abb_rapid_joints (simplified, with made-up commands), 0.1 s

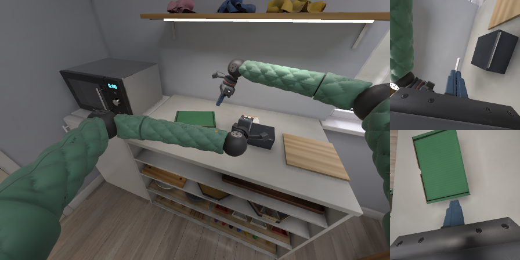R joints 93 38 -92 86 105 -75 -42, 895 -137 155, 1 34 -94, 100 -4 0, 0. L joints 79 16 -95 119 -6 -71 1, 690 -252 172, 83 -54 -13, -13 4 -99, 0. Torso joints 642. Base. Head 0 38. Camera 151 -3 553, 78 0 -62, 0 -100 0
T_ROB_R: MoveAbsJ [93.1,38.4,-91.6,86.2,105.0,-75.1,-41.7], v10, fine, tool0;
T_ROB_R: g_MoveTo 0.0;
T_ROB_L: MoveAbsJ [78.8,15.9,-94.6,119.1,-6.2,-71.1,1.3], v10, fine, tool0;
T_ROB_L: g_MoveTo 0.2;
Set_torso [642.4];
Set_base [0.0,0.0,0.0];
Set_head [0.0,38.0];

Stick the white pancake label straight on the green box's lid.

T_ROB_R: MoveAbsJ [93.1,38.5,-91.6,86.2,105.1,-75.1,-41.8], v10, fine, tool0;
T_ROB_L: MoveAbsJ [78.8,20.7,-93.8,120.5,-5.9,-70.6,1.1], v400, fine, tool0;
T_ROB_L: g_MoveTo 0.0;
Set_head [-0.1,38.1];
